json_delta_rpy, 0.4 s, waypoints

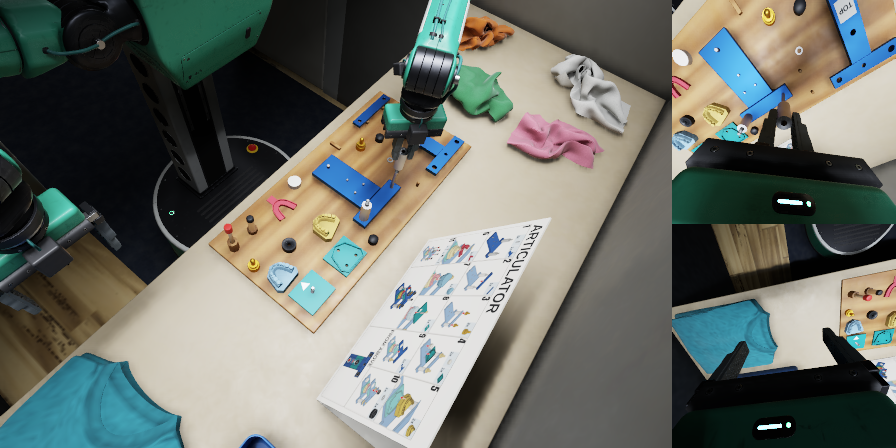R 429 -522 1085, 0 0 -100, 0 100 0, 110. L 603 58 953, 0 1 -100, 70 72 1, 21. Base. Camera 805 -488 1612, -26 42 -87, 77 63 7

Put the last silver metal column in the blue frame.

{"right": {"position": {"x": -0.5, "y": -0.3, "z": 0.0}, "rotation": {"roll": -0.1, "pitch": 0.0, "yaw": 0.0}}, "left": {"position": {"x": 0.9, "y": -1.9, "z": -8.9}, "rotation": {"roll": 0.0, "pitch": -0.1, "yaw": 0.0}, "grip": 0.00}}
